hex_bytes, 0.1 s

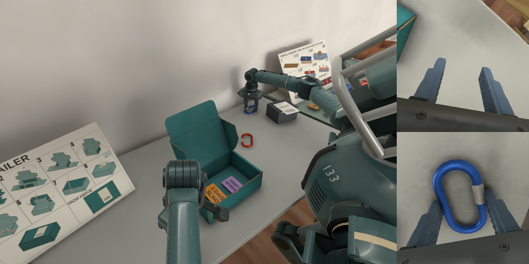R 254 619 1051, 4 100 4, -73 0 68, 54. L -86 482 266, -15 98 10, -56 0 -83, 45. Base. Camera 633, -6 59 81, 100 10 0

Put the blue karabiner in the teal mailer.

8017FE7A08008008008AA800800800800800800981800800800
